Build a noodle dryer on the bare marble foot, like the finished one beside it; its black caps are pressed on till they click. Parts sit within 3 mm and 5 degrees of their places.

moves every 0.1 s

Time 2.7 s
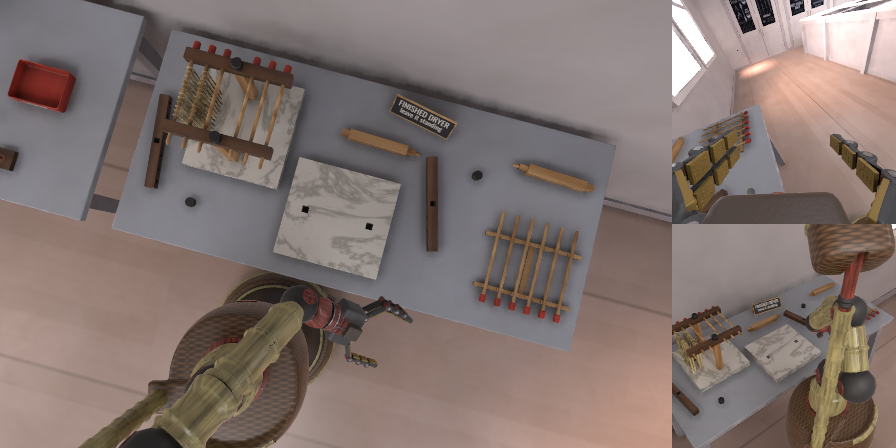C585 R532787200578550463447522418132e427678172

R500499499
R500494507501499503500
R500486519503498508460
R501483534505497513460
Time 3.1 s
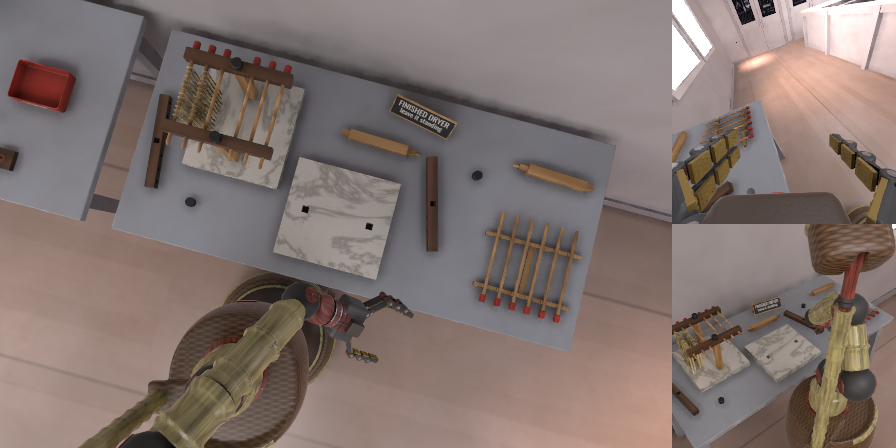C585 R532784205575556466447520417128e427676172

R501488545506496516460
R502496553506495517460
R502503556506495517460
R502509556506496517460
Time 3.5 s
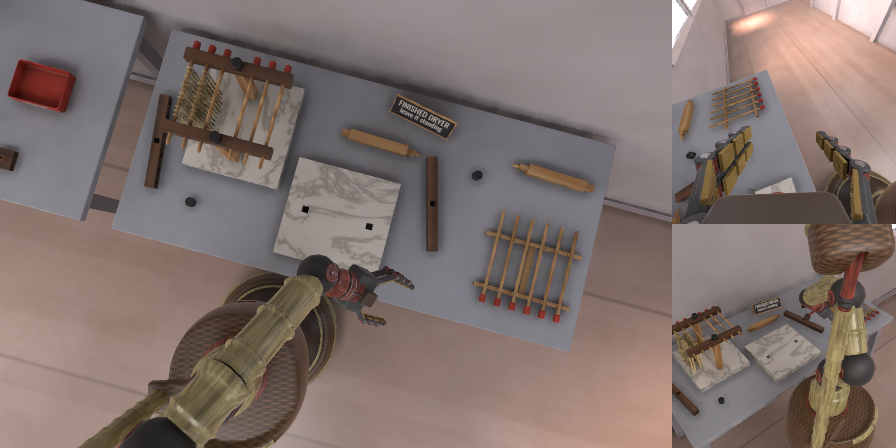C585 R532784227561575475448514416095e434669179

R501512556506496517460
R501514555507495517460
R501515554507495517462
R500516553507495517500
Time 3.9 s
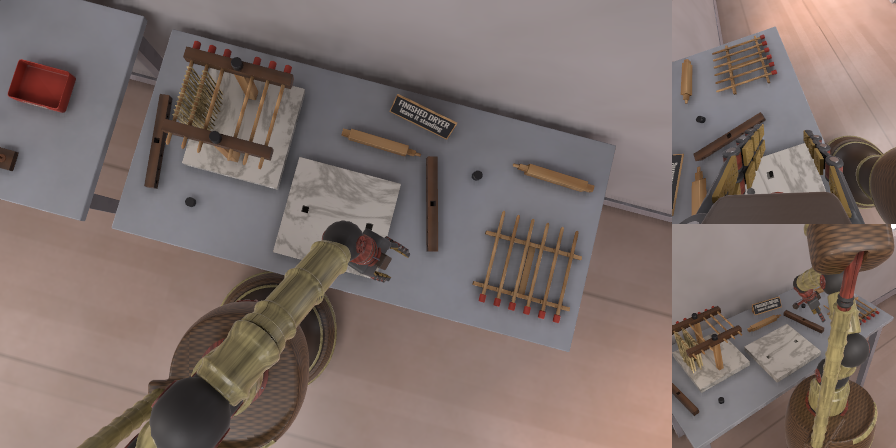C585 R532790250543589484450508414058e446668193

R500517554507495517500
R500517554507495517500
R500518554507495517500
R500519553507495517500
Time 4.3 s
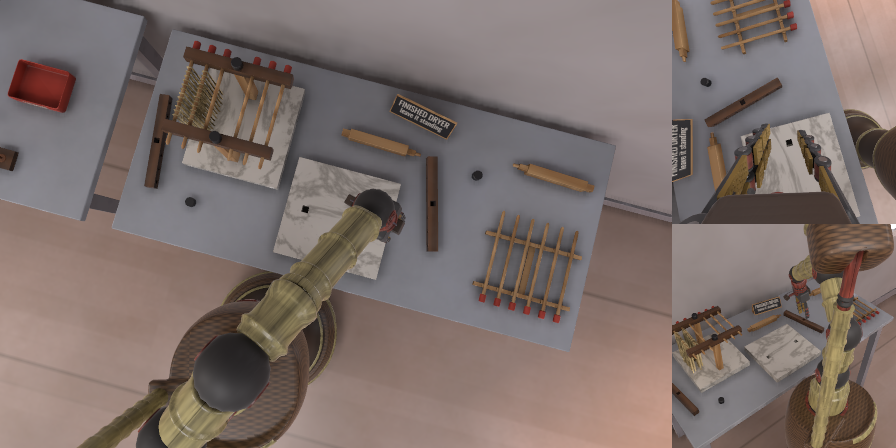C585 R533798272521598493454504411043e459671208

R500519552507496517500
R499519552507496517500
R499520552507496517500
R499521552508495517500
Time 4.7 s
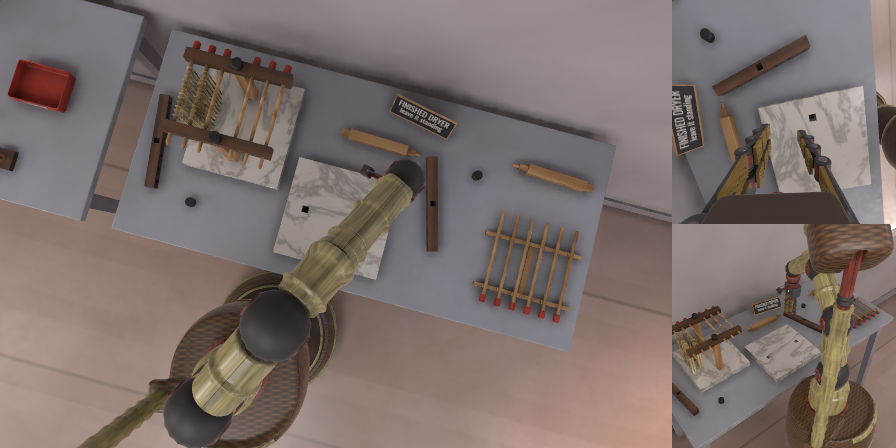C585 R533806294497600502459500409043e473681223

R500521551508495517500
R499522551507496517500
R499523550507496517500
R499523548507496516500
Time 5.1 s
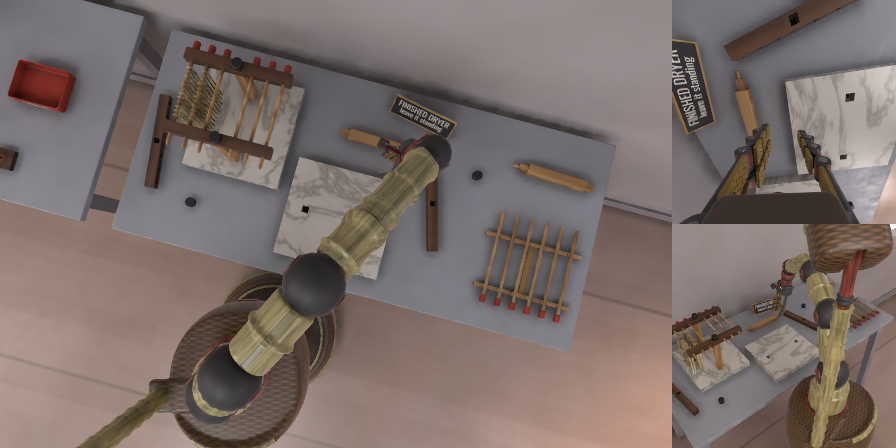C585 R533816316473596509465499406043e487698238

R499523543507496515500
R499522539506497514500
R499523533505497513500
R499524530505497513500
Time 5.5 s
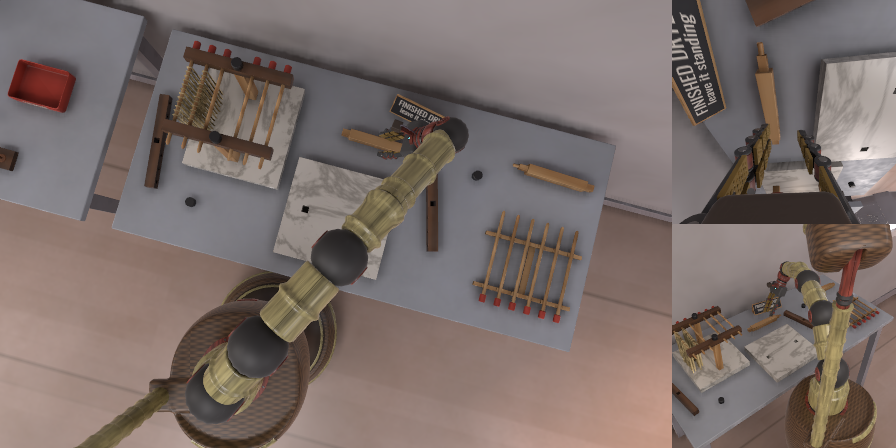C585 R533826332454588513470499405043e498721249

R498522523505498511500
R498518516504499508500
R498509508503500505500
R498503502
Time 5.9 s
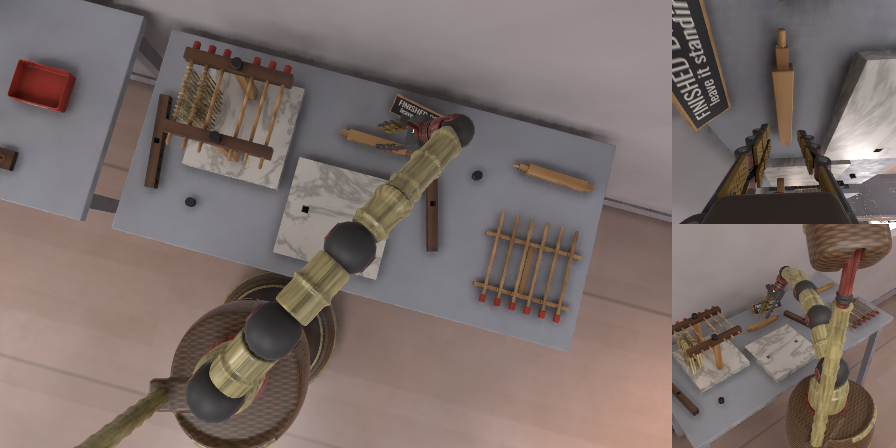C585 R533833339445582516471499404043e503738254

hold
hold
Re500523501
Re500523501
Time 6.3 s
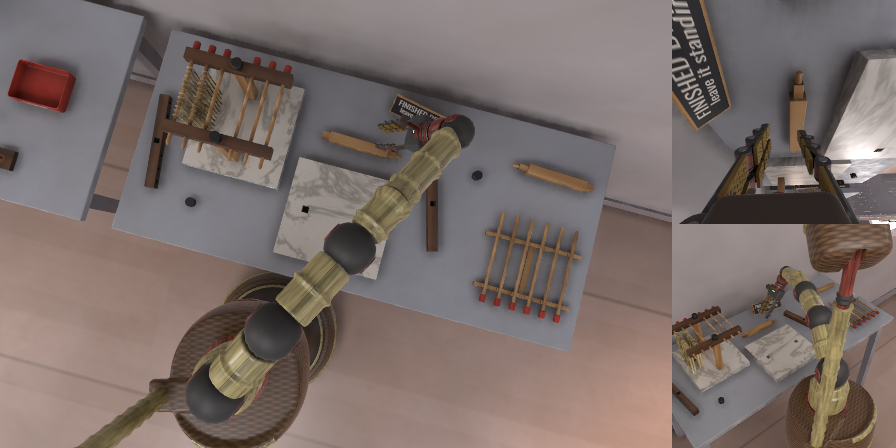C585 R533833339445582516471500404043e503739254

Re500522501
hold
R496497498
R487494497501499503500
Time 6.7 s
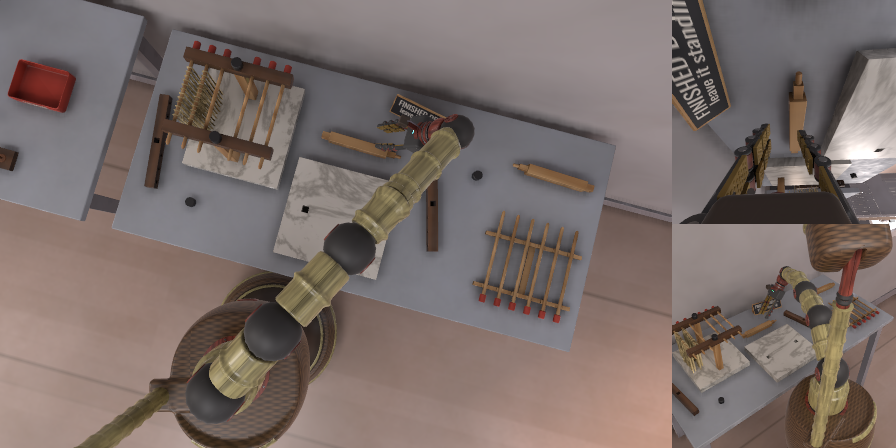C585 R532833338444581517471500404043e503739254

R477491496502499507500
R468493494503499510500
R466498493503500510500
R473501495503500508500
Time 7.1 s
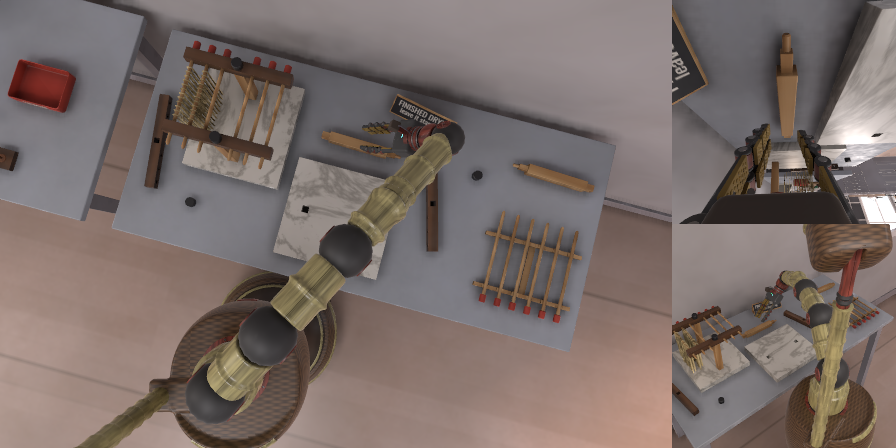C585 R520831337435573519472500404043e501735253

R484502497502500505500
R493501498
R497499498
Re499518500
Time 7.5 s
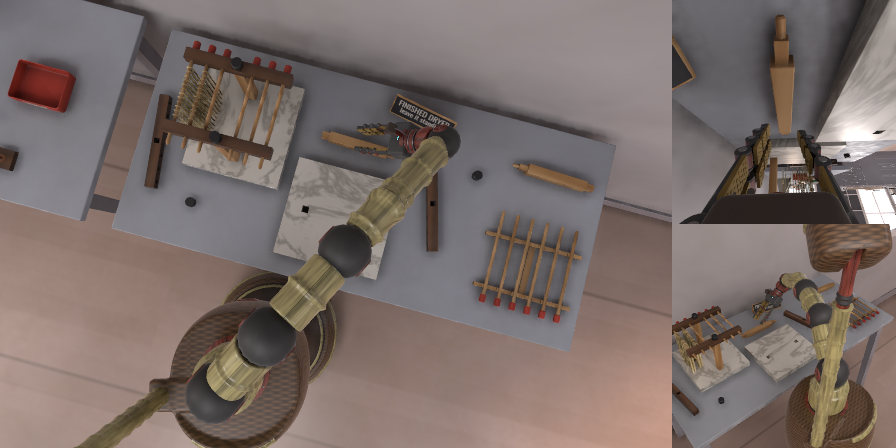C585 R518832336432571520472500404043e501735252

Re499519500
hold
R498499499
R495507500
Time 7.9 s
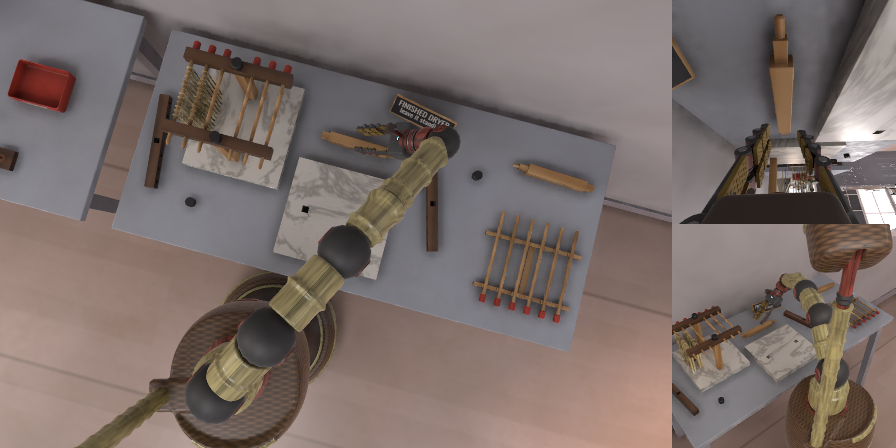C585 R517833336432571520472500404043e501736252

R492515500499500501500
R492520500
R495520500
R497518499
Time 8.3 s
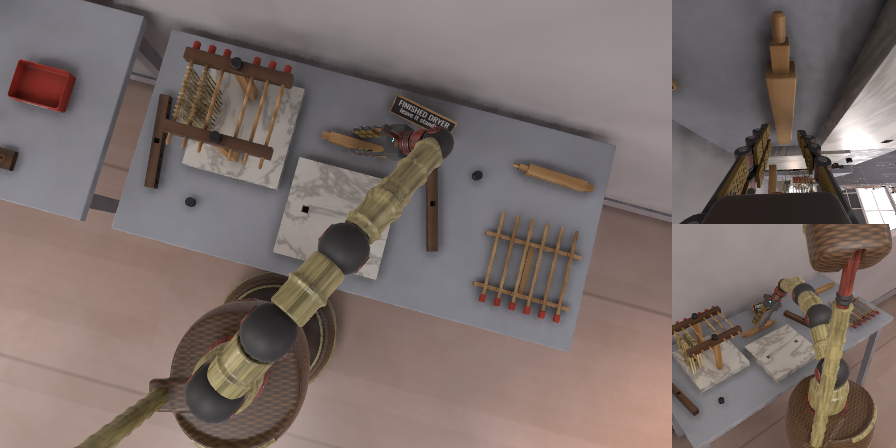C585 R515841337431570519472499404043e500741254

R498516498
R499512498
R499507499
R499502499
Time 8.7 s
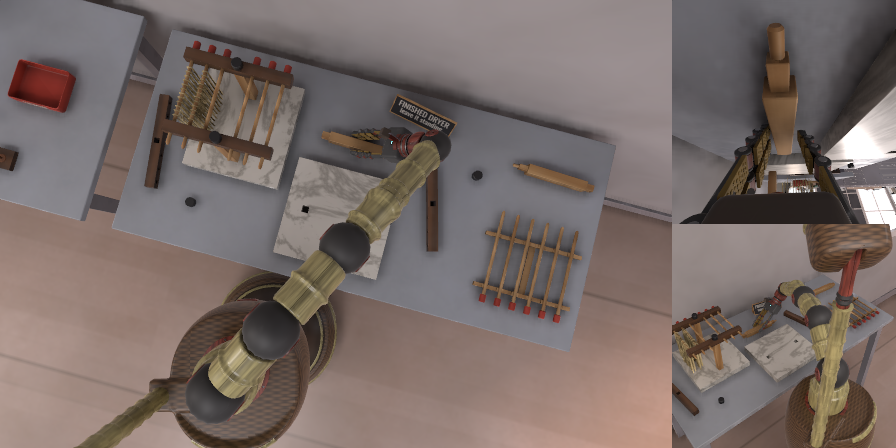C585 R515847337431570519472499404043e501745254

hold
R499498499500500500476
Re497516498
Re497516498
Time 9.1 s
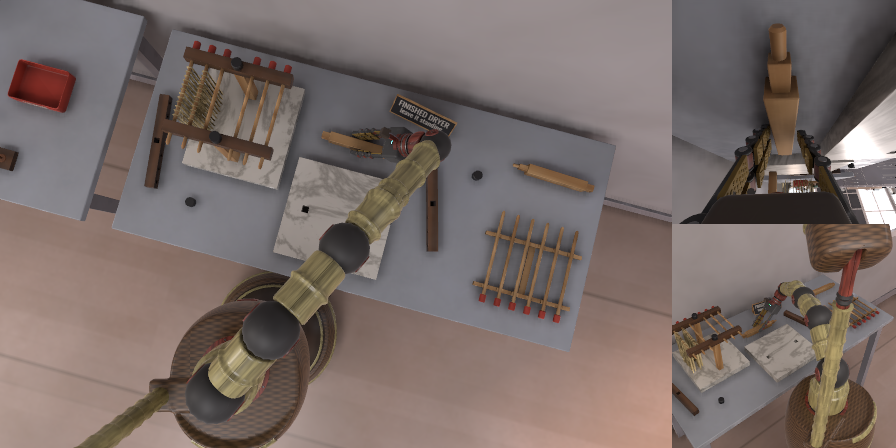C585 R515847337431570519472499404040e501746254

hold
hold
hold
hold
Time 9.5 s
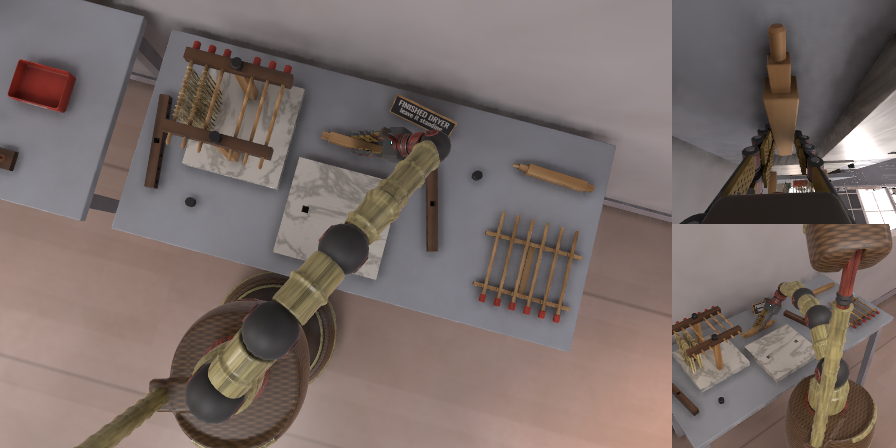C585 R515847337431570519472499404029e500747254

hold
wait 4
R499496498
R498495497
hold
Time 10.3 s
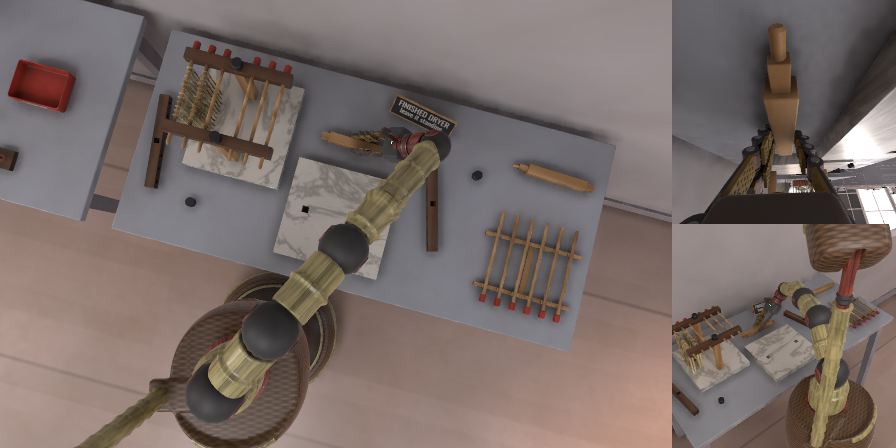C585 R515846337431570519472499404029e500747254

hold
hold
hold
R499487499500500499500
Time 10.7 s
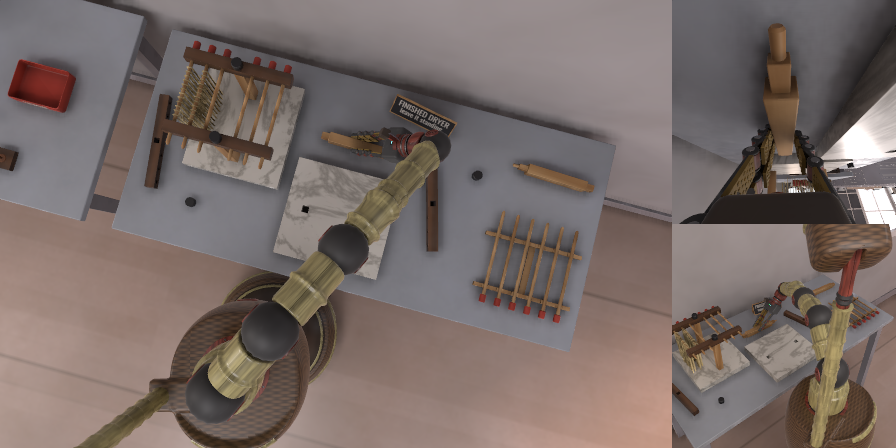C585 R515846336431570519472499404029e500746254

R499476498500500498500
R499466497499500494500
R499465495497500490500e487468498
R500464494496500486500e481463497
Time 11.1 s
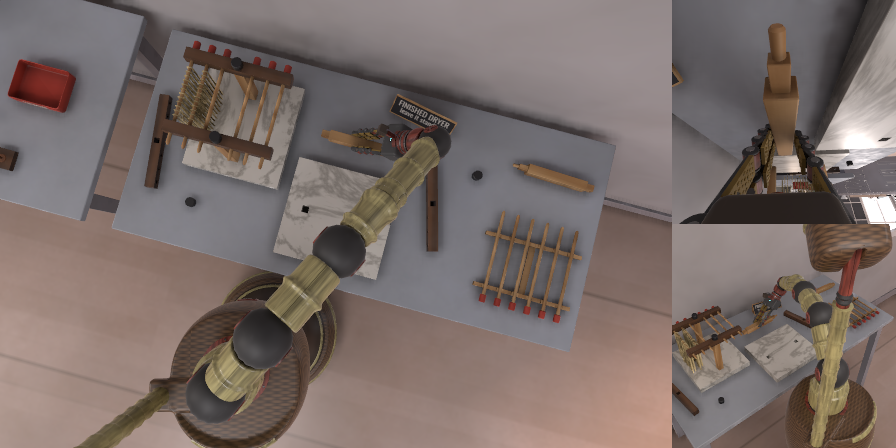C585 R515836336437576518472499404029e497734252

R499467491495499484500
R500469488495499482500
R500472483494500482500
R500473480495500482500
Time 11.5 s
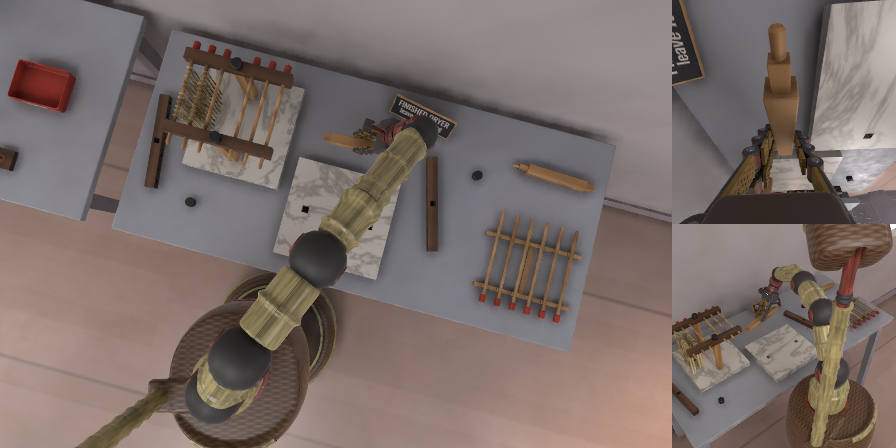C585 R515824331457590512472500404029e486714247

R501475477495499482500
R501478474494499483500
R501481472494500483500
R500483471495500482500
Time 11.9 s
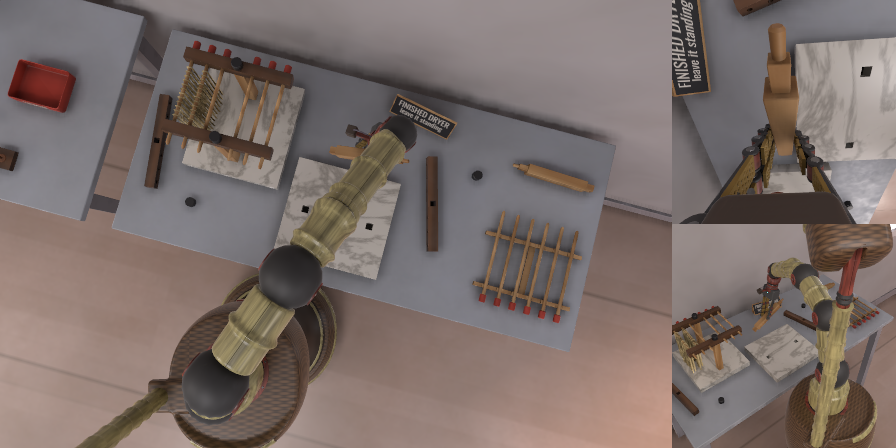C585 R516815321481598506472500404029e476698240

R500485469495499482500
R500486468494499482500
R501489468494500482500
R501491468494500482500
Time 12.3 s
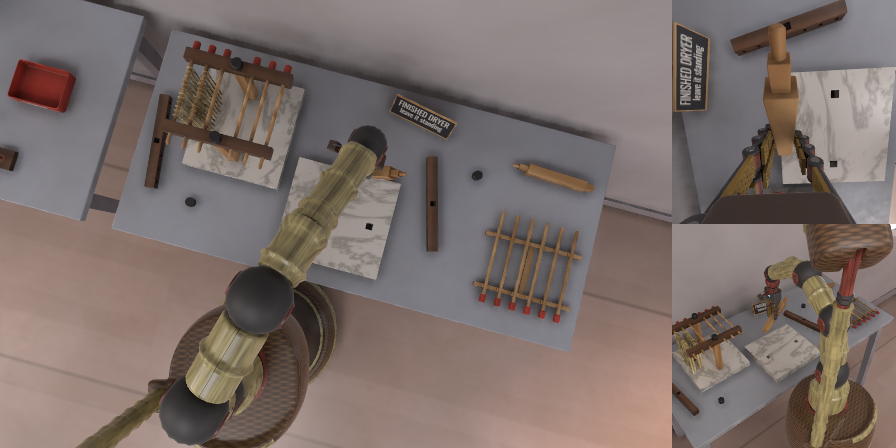C585 R516810309506600499473501404029e465688231

R500492468494500482500
R500493467494500482500
R500495466494500482500
R501497466495500483500
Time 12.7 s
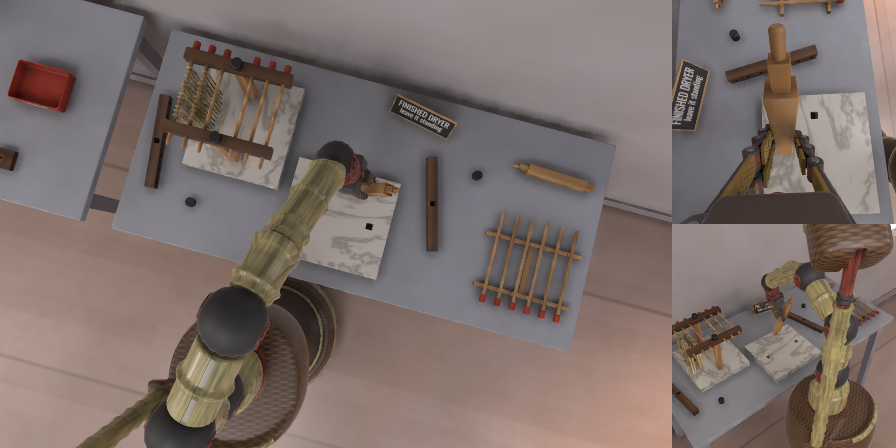C585 R517808296531595492474501404029e456683223

R501498467495500482500e483503487
R501500467494500482500
R500503467494500482500
R500505471494500483500
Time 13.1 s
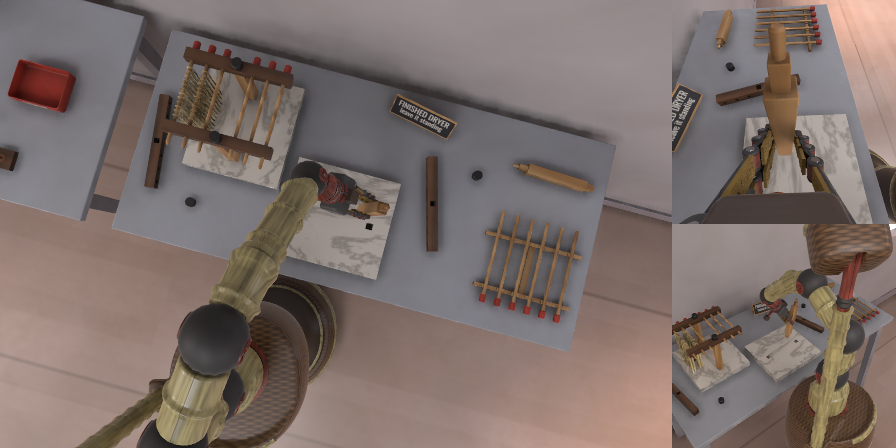C585 R518809283553583486474500403029e449684217

R500509475495500484500
R500509482496500487500
R500506489498500492500
R500502495499500496500
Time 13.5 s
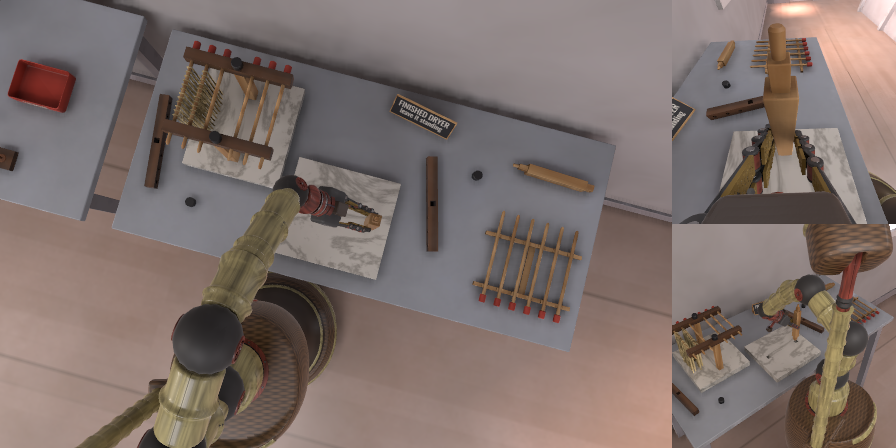C585 R518812275568572482475500403029e446688217

hold
hold
hold
hold
R499499498
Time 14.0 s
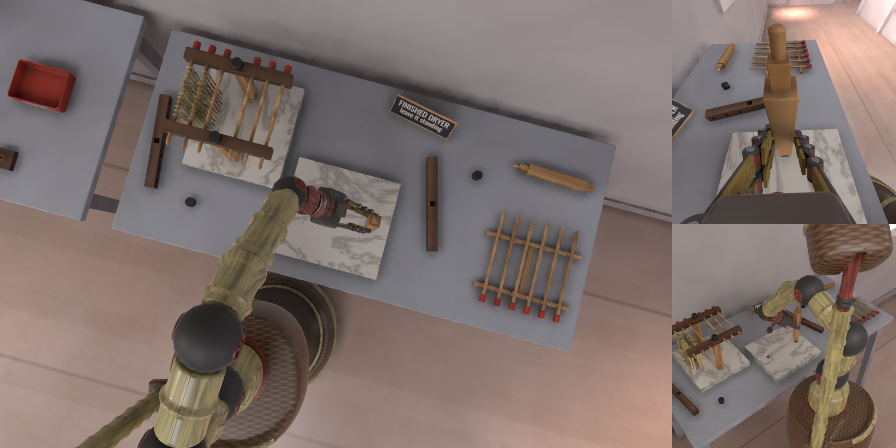C585 R518813275568571482475500403029e446689217

R500500498
hold
hold
hold
R500502499500501500500
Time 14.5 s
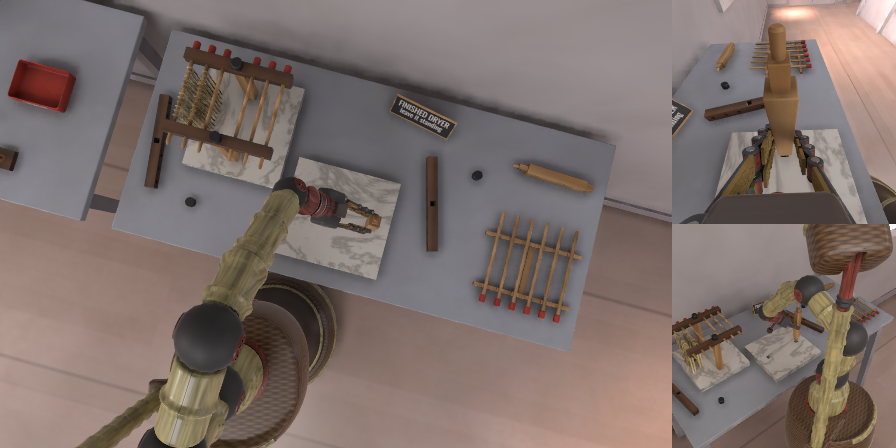C585 R518813275568571482475500403029e446689217

R500506499
R500510499
R500510499
R500512499
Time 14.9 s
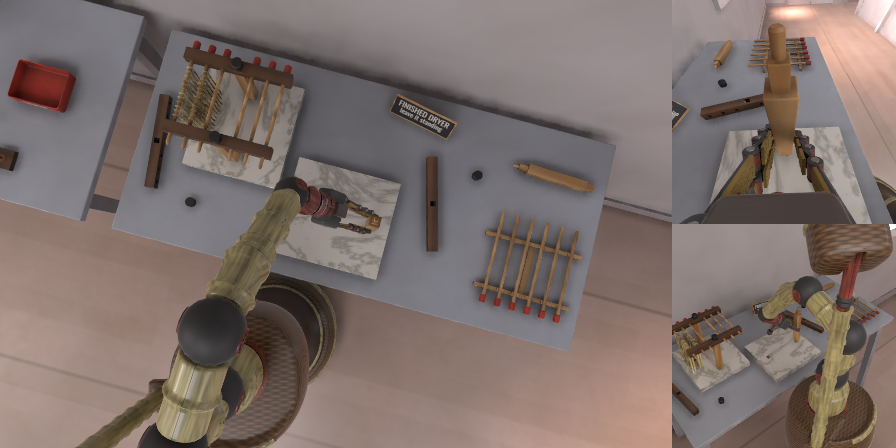C585 R518817275568571481474499403029e447691220

R499514499
R499518498
R499521498
R501517497
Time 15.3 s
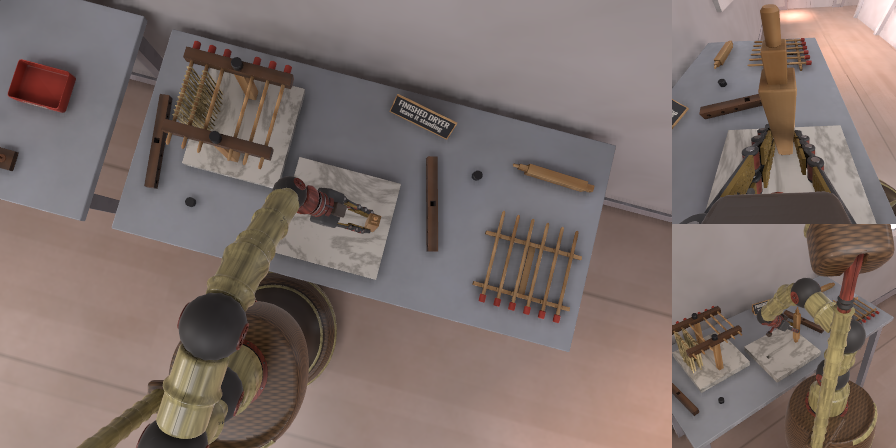C585 R518820275570569481474499403030e447694222

R501513497
hold
hold
R500505496
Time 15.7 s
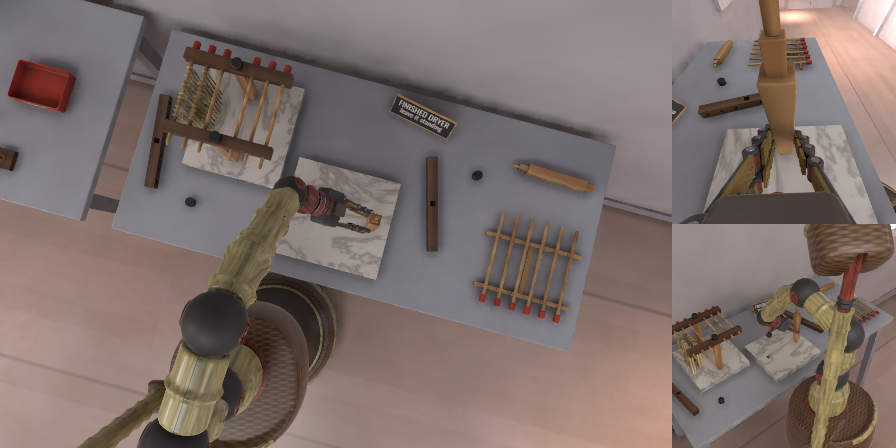C585 R518820275570569481474499403029e447694223

R500501497
R500495497
R500489497
R500483498
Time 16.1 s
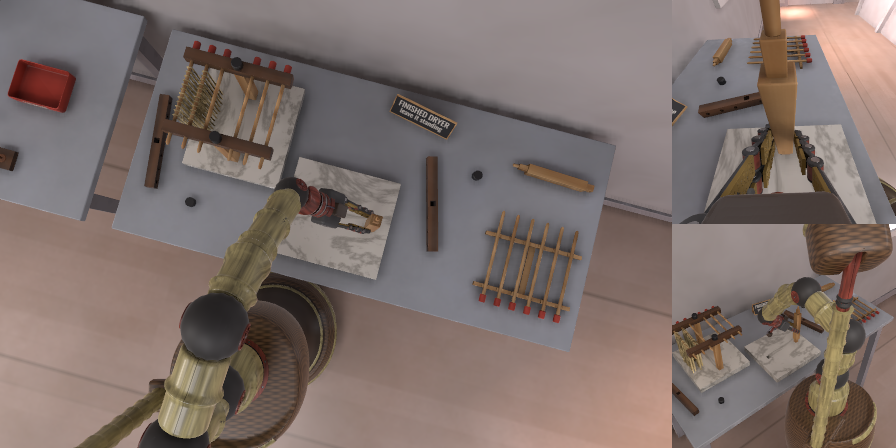C585 R518819275568571481474500403029e447692220

R499483498
R499487499
R499492499
hold
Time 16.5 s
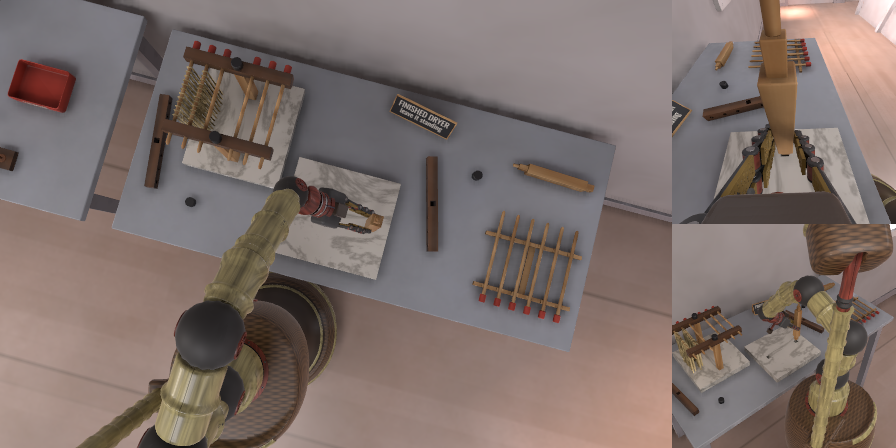C585 R518814275568571482474500403029e446690218

hold
R500498499
hold
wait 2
R499501499500500498500
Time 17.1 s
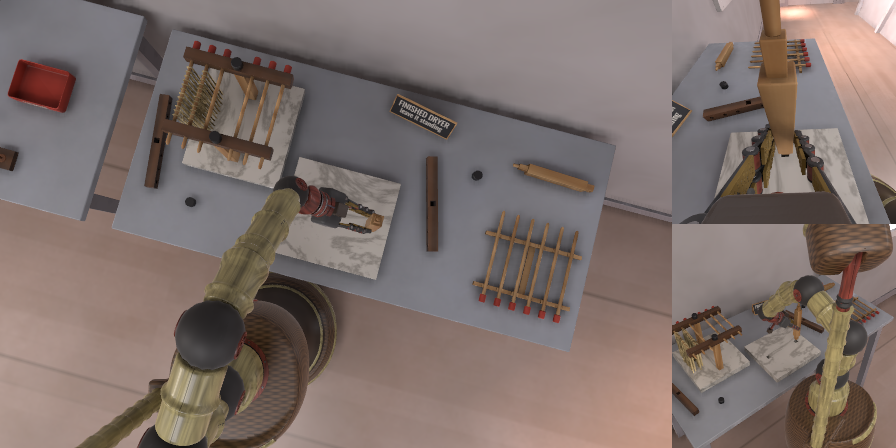C585 R518814275568571481474500403029e446690218

R499503499500500497500
R498504499500500497500
R499503500
R499501500
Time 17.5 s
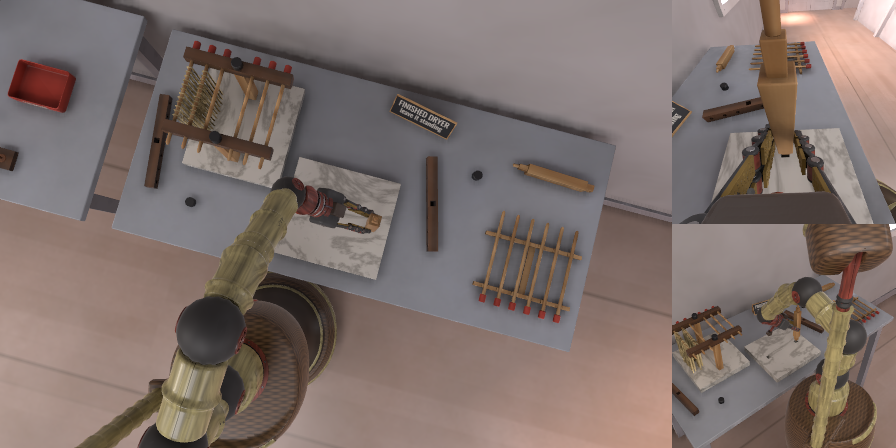C585 R518816275570569481474500403029e446692220

R499499499501500500500
R499498499
hold
R500499499
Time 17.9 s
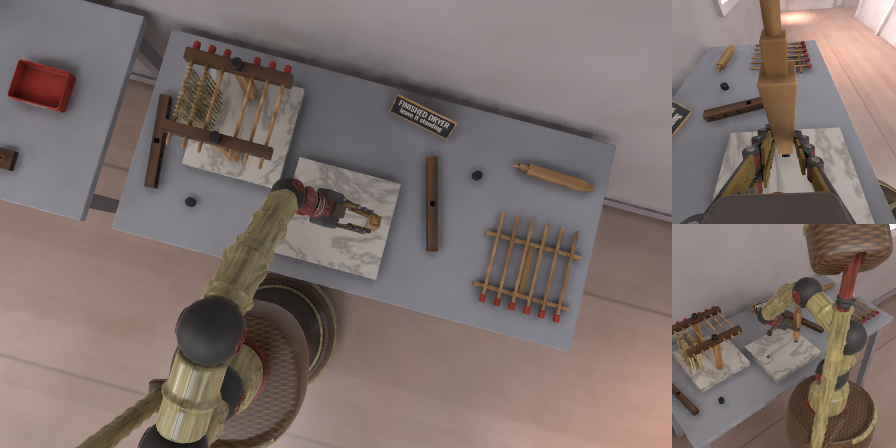C585 R518816275570569482474501403029e446692219

R500503499
R499507498501499501500
R499510498
R499510499
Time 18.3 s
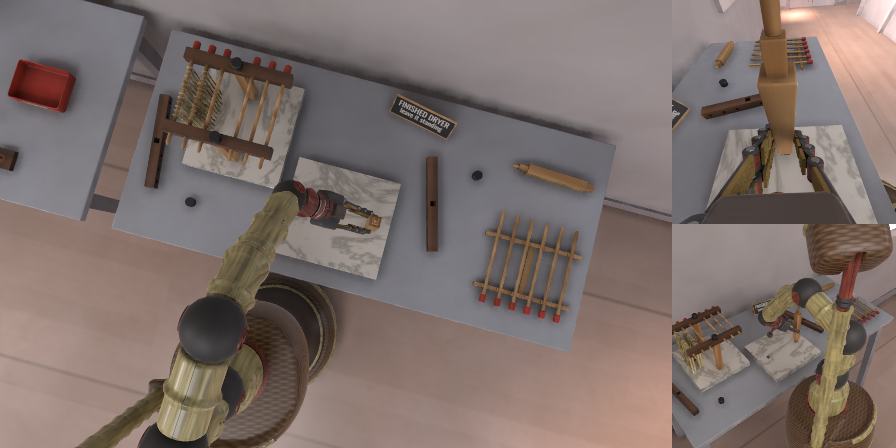C585 R518820274570570483475502403029e447693220

R499512500
R499515500
R500519499
R502515497
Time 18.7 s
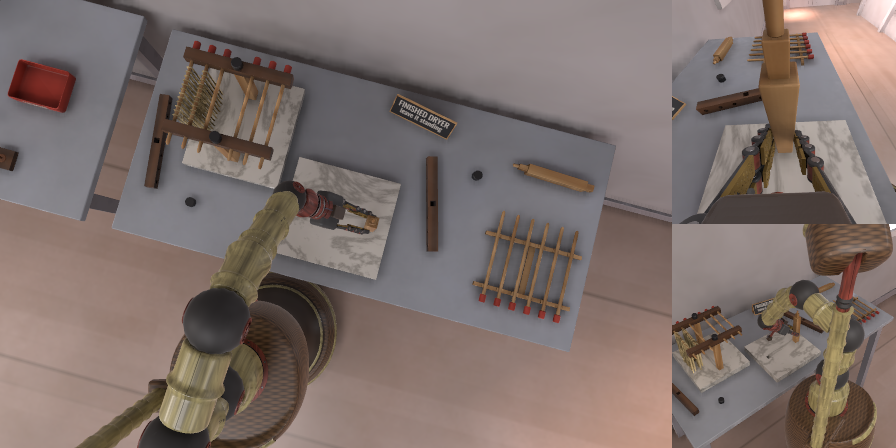C585 R518826275570570483475501403029e447697223

R501504498
hold
hold
R500500498500500499514
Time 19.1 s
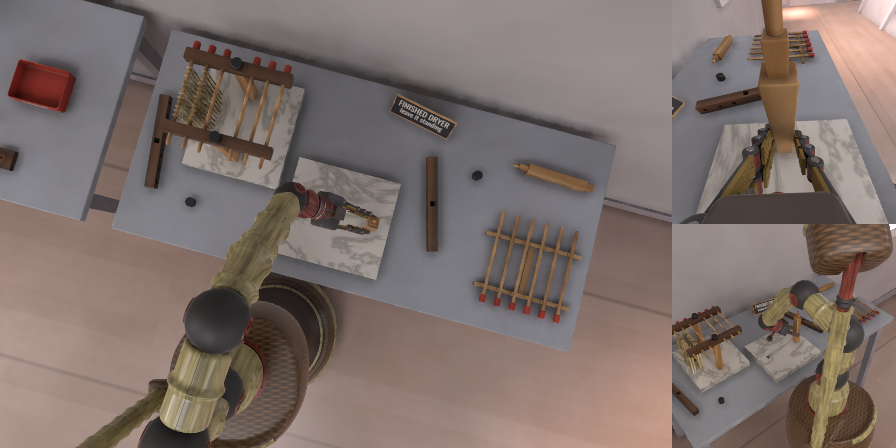C585 R518826275570570483475502403029e448697223

hold
R500500499
hold
hold
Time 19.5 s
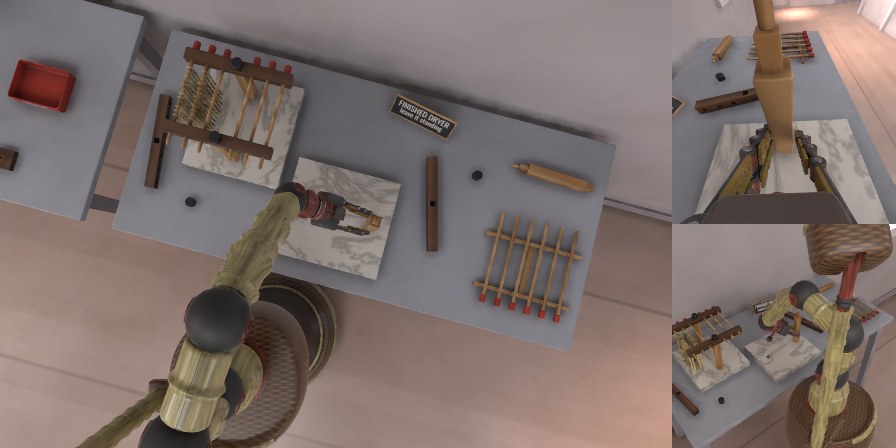C585 R518827275570569483475502403038e448697223

hold
hold
hold
hold
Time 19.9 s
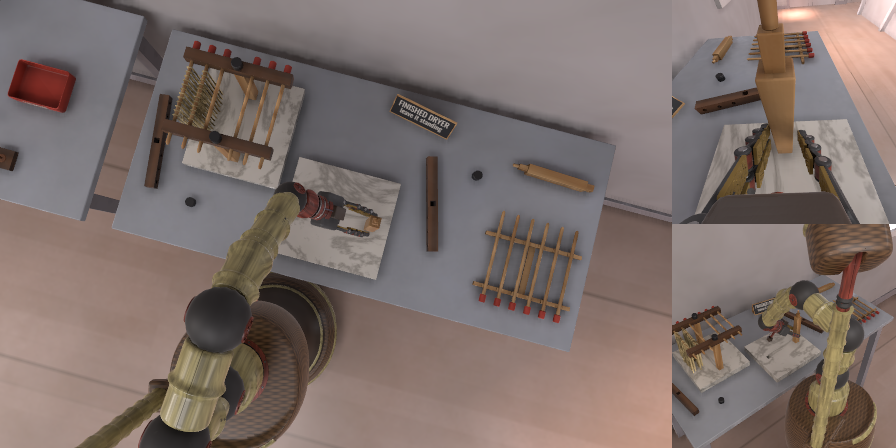C585 R518827275570569483475502403043e448697223

hold
hold
hold
hold
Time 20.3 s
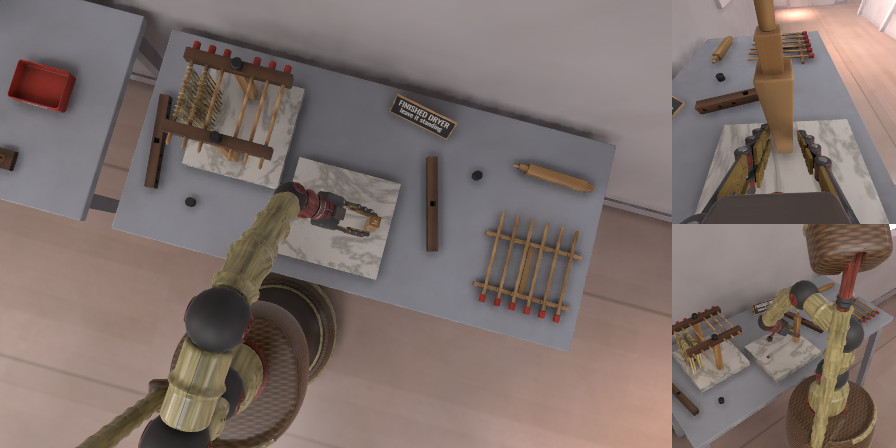C585 R518827275570569483475502403043e448697223

hold
hold
hold
hold
hold
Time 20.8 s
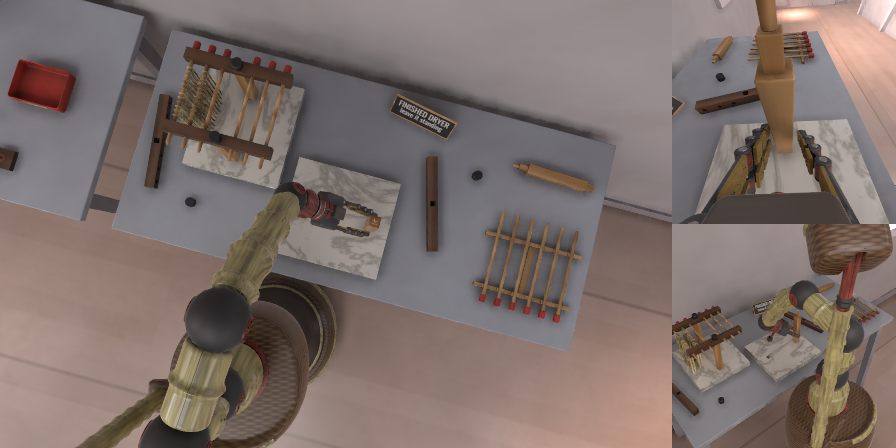C585 R518827275570569483475502403043e448697223

R490493502
R480487504
R473479506
R473474505
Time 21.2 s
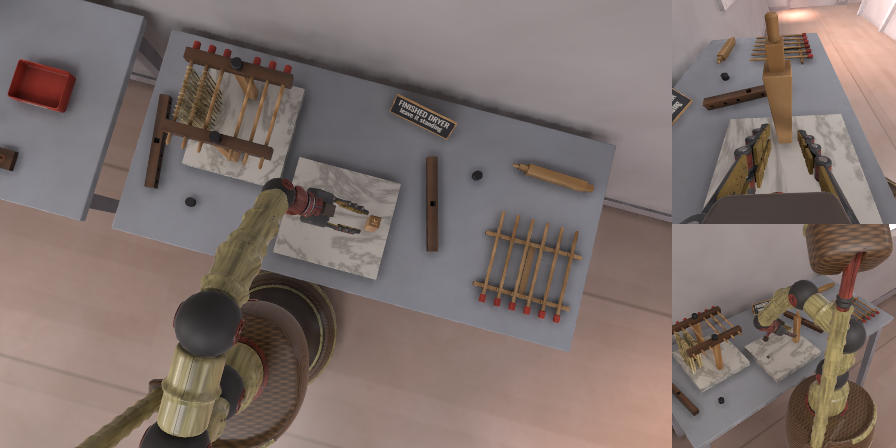C585 R510821277570569484475502403043e444695222

R480464504
R489455502
R496446500
R499443498
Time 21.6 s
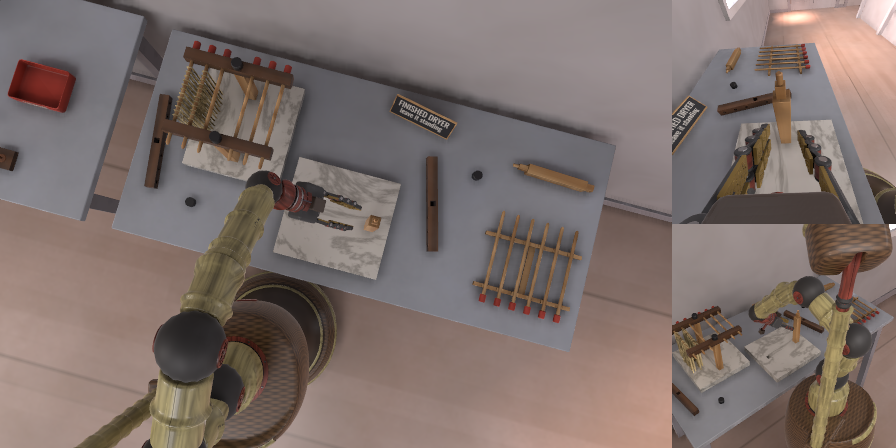C585 R506803278570569484476502403043e440685214

R501441498
R501441499
R501443499
R500448499
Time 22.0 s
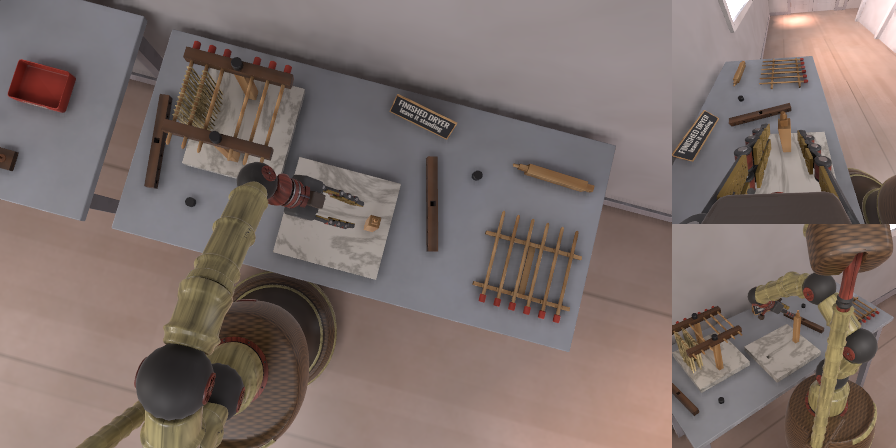C585 R506780278570569484475502403043e438676204

R500460498
R500473498
R501486499
hold
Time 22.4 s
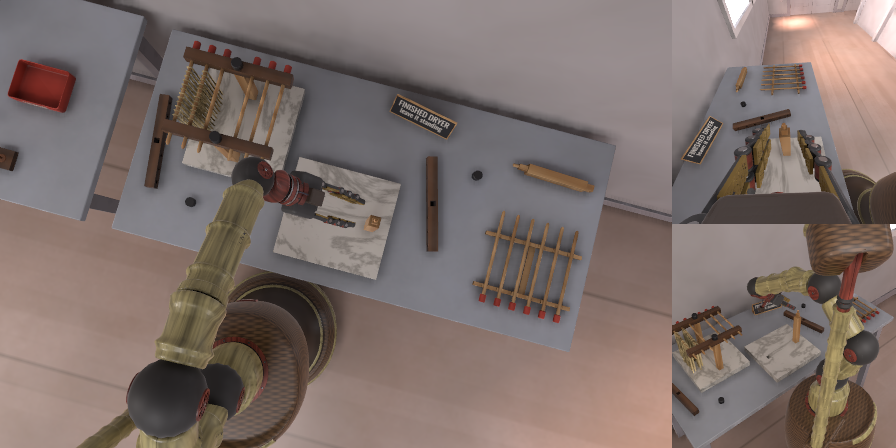C585 R506770278570569483475502403043e436672199

hold
R500499499500500500500
hold
B499496500
B497488500
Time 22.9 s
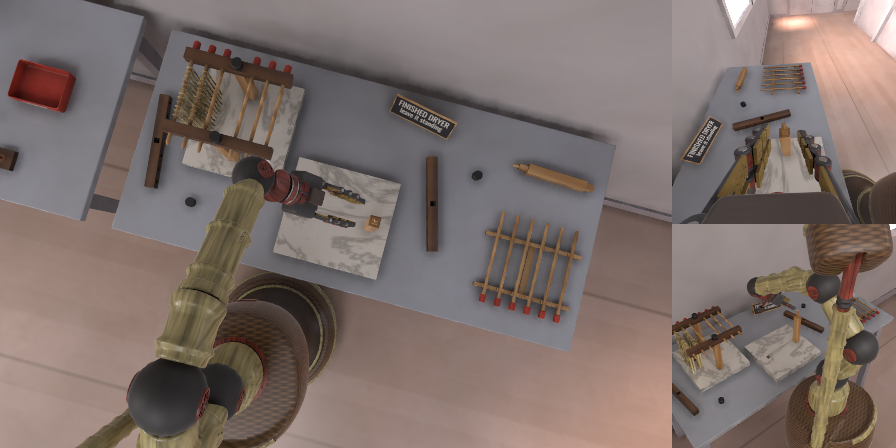C585 R506770278570569483475502403043e437672199

B494478500
B491469501
B489462501
R502499498 B487455501
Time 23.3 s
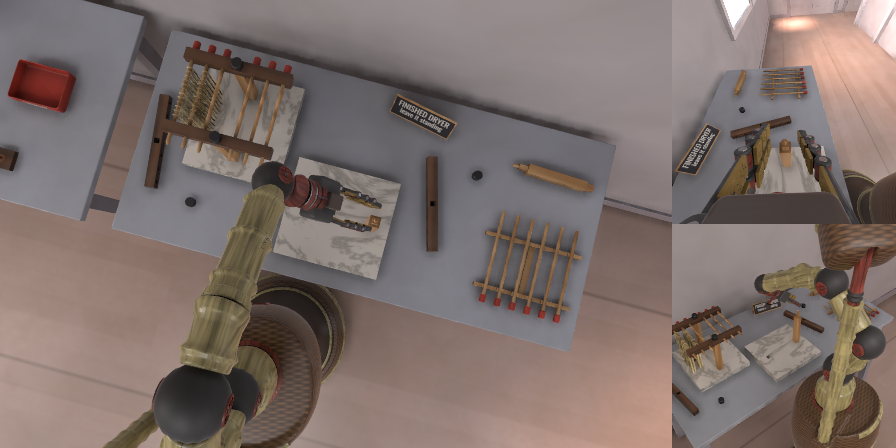C585 R518770275570569483475502403043e449672196

B486450500
B485446500
B484443500
B483442501
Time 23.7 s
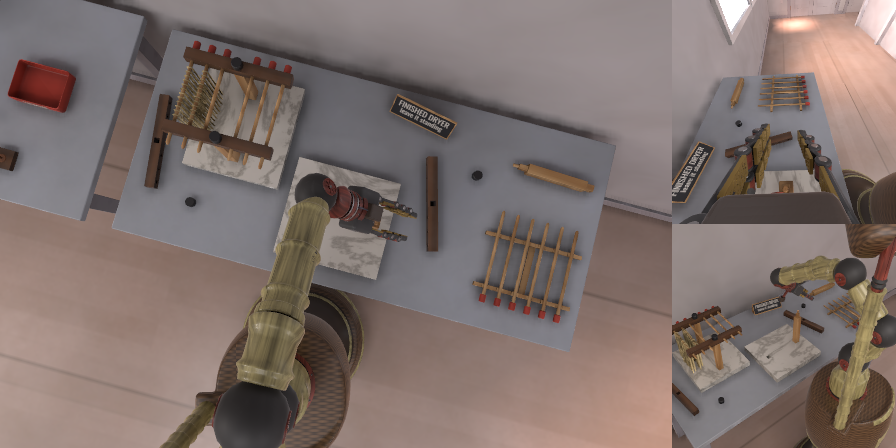C585 R539770269570569483475502403043e470672190

B484443501
B485445501
B486448501
B486453500
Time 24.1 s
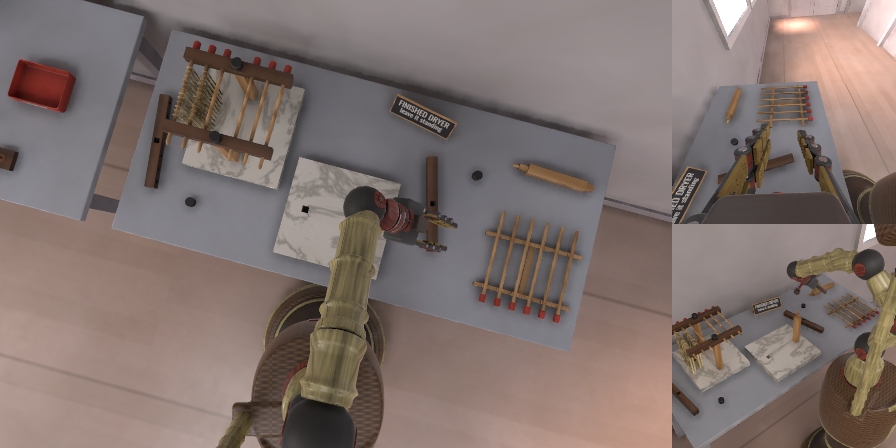C585 R562770263570569484476502403043e493672185

B488459500
B491467500
B493475501
B495484500
